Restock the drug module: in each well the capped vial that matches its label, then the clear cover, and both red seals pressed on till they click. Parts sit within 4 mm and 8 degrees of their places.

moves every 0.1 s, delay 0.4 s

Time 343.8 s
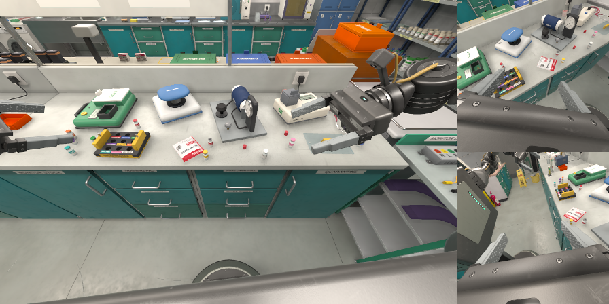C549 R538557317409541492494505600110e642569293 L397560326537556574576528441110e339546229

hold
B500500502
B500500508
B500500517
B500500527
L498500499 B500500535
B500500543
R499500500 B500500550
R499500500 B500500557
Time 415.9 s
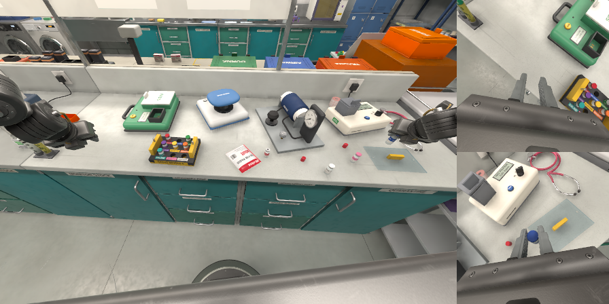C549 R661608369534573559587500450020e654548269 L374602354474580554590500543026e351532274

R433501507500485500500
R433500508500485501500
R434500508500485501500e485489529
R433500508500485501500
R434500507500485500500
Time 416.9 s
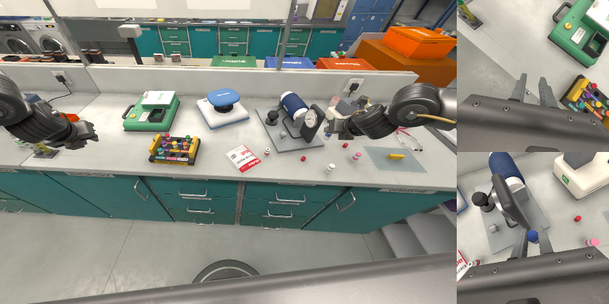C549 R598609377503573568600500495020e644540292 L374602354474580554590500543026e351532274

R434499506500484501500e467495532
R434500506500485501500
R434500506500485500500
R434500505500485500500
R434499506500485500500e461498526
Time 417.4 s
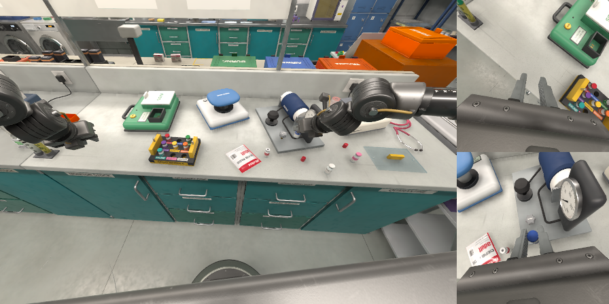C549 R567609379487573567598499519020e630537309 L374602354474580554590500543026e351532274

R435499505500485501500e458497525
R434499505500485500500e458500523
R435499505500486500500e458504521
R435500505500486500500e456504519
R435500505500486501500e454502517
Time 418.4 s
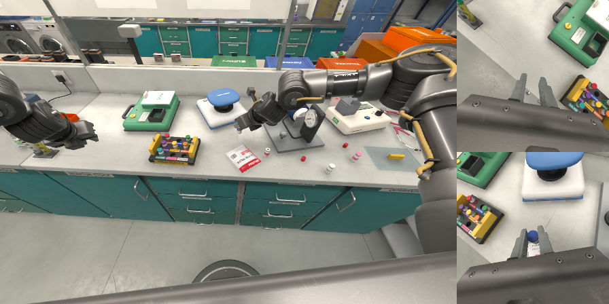C549 R505609385457574553578500563020e591536332 L374602354474580554590500543026e351532273

R436500505500488500500
R436499505501488500500
R437499505501488501500
R441500504500489501500
R450504503500491500500
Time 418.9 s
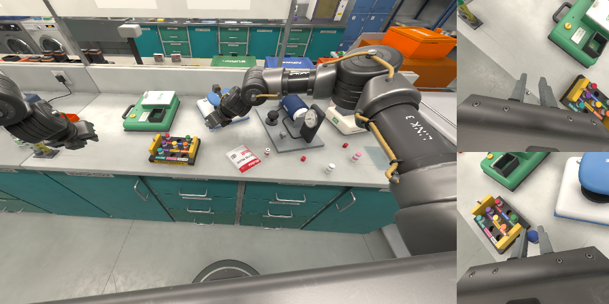C549 R474608387447573542563500578020e567539337 L374602354474580554590500543026e351532274

R460508503501493500500
R471517503501495500500
R479523502500496500500
R488528501
R493530500
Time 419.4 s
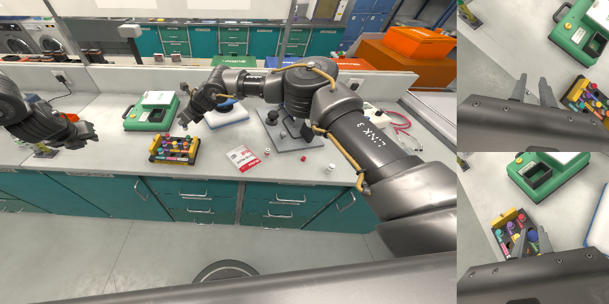C549 R448609389440573532548501588020e540543335 L374602354474580554590500543026e351532274

R498526500
R499518500
R501511500
R501506500
hold
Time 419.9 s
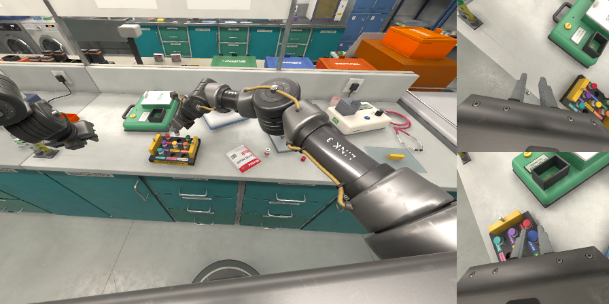C549 R436620390438574528542500591020e526553331 L374602354474580554590500543026e351532274

hold
hold
hold
hold
R501499500
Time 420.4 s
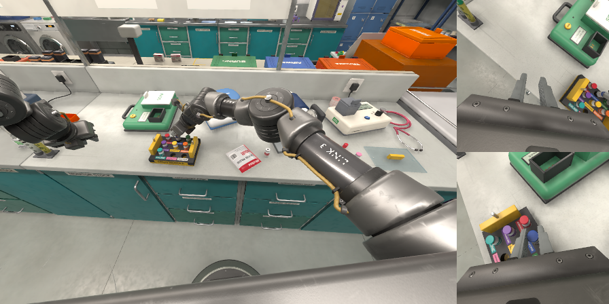C549 R436625390438573528542500591020e525557330 L374602354474580554590500543026e351532274

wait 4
R500502500
R500505500
R500507499
R500507499
R500506499
R501506500
R501506500
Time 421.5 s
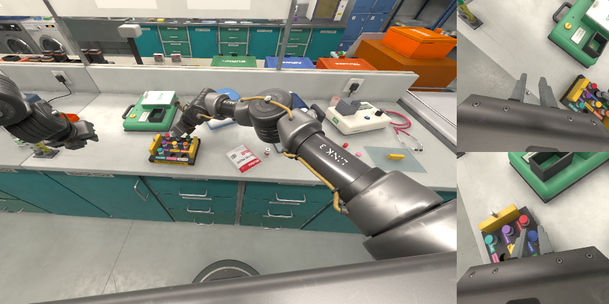C549 R436626390438573528542500591020e525558330 L374602354474580554590500543026e351532274

R501507500
R500507500
R500507500
R500506500
R500505499500500500510
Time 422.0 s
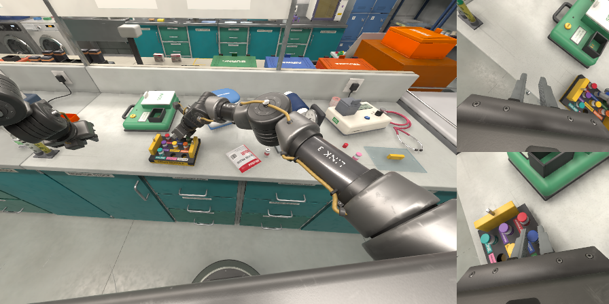C549 R436629390438573528542500591020e524560329 L374602354474580554590500543026e351532274

R500503499500500500506
hold
hold
R500499500
hold
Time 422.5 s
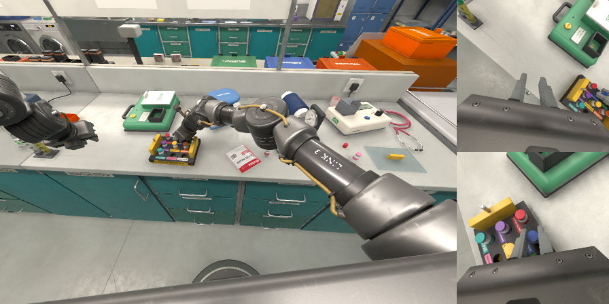C549 R436632390438573528542500591020e523562329 L374602354474580554590500543026e351532274

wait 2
R501490500
R501478500
R505463500
R511457499500502500516
R524461498500506500500e536463514
R537472496499509500500
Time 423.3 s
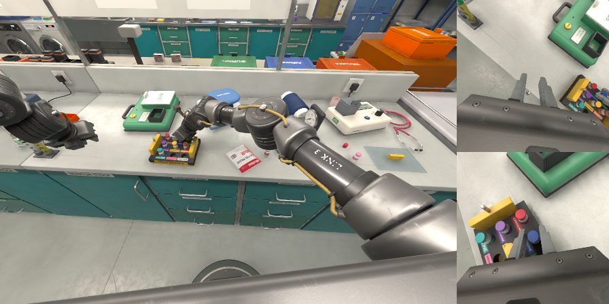C549 R436632389438573528542500591026e524562329 L374602354474580554590500543026e351532274

R551485495499512500500
R560494494499514500500
R564499493499515500500
R566500493499516500500
R564501493499516500500
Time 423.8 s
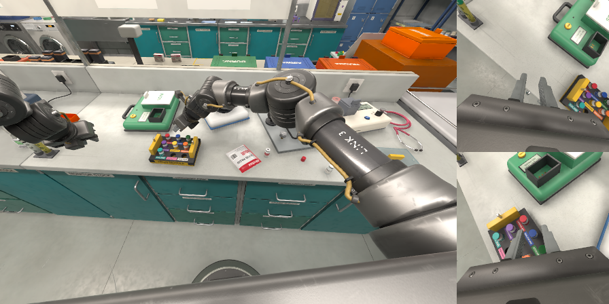C549 R444615389440573532548500588042e537547334 L374602354474580554590500543026e351532274

R565501493499517500500
R564501493499517500500e547491495
R565501493499517499500
R566502493499518499500
R566501493499518499500
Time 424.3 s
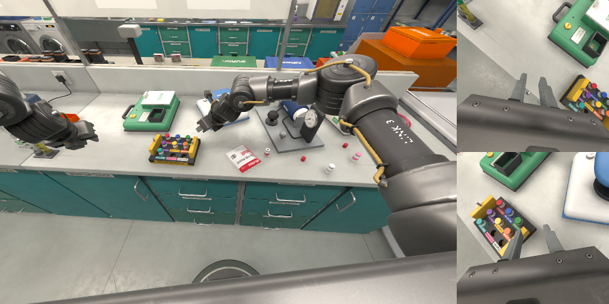C549 R469614386448574544566501576042e564542338 L374602354474580554590500543026e351532273

R566501493499518499500
R565501493499518499500e536494488
R566502493499519500500e534492487
R566502493499519500500
R566501492498519500500
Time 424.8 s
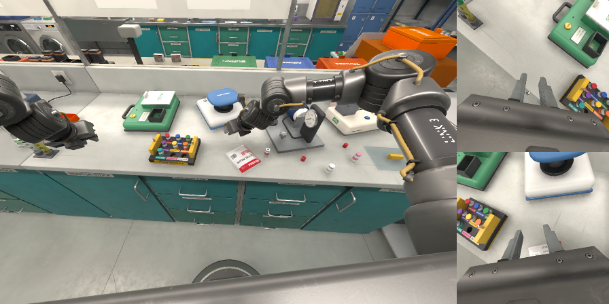C549 R500613383462574556584502554042e586539335 L374602354474580554590500543026e351532274

R566501492498519499500
R567500492499519499500
R566501491499519499500e529495482
R566501491499519499500e528495481
R565500491499519499500e529497479
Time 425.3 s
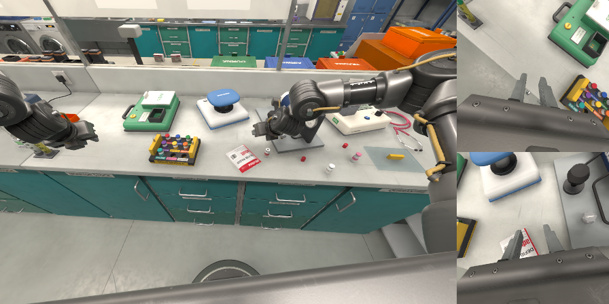C549 R534614379482575564597502525042e603537328 L374602354474580554590500543026e351532274

R565501491499518499500e530499477
R565500491499518500500e529499476
R566501491499518500500
R565500490499518500500
R566500490499518499500
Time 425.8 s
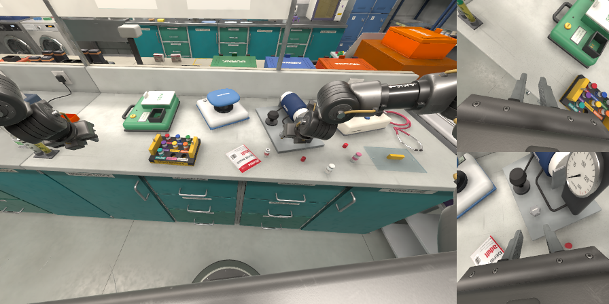C549 R565614375503576565600502494042e618535319 L374602354474580554590500543026e351532274

R565500490499517499500
R565500490499517499500e525504470
R565500490499517500500e523504470
R565500489499516499500e521506471
R562501489499515499500e518507474
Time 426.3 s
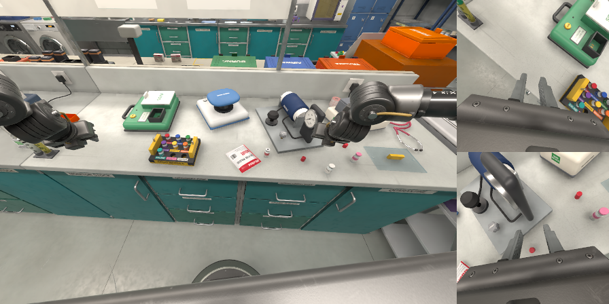C549 R596614371521577560594502465042e632536306 L374602354474580554590500543026e351532274

R553502491500513499500
R543506493500511500500
R532513495500508500500
R525518496500506500500
R516519497500504499500
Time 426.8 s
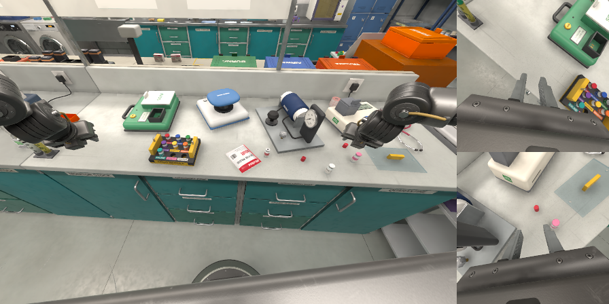C549 R626614366536578551582500442042e643539292 L374602354474580554590500543026e351532274

R508516498
R502510500
R500506500
hold
hold
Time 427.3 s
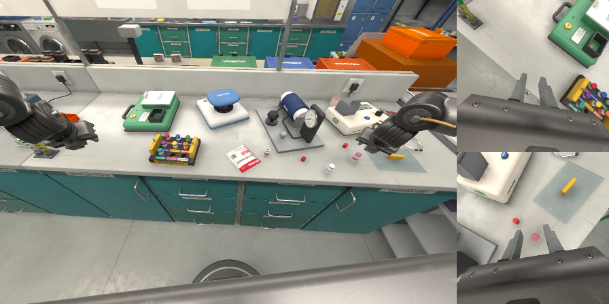C549 R641620363543578546573500432042e647543287 L374602354474580554590500543026e351532274

hold
hold
R498507502500500500492
R497515503
R497521503
R499522502
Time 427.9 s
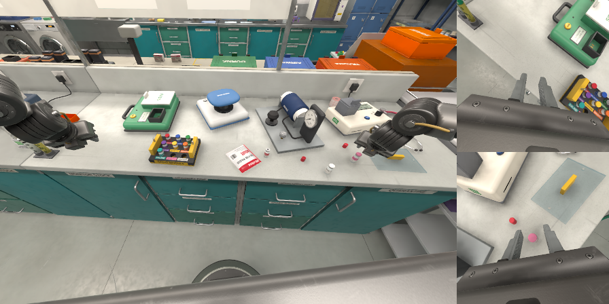C549 R642623363543578546573500432042e647545287 L374602354474580554590500543026e351532274

R500520501
R500517500
R499510500
hold
hold
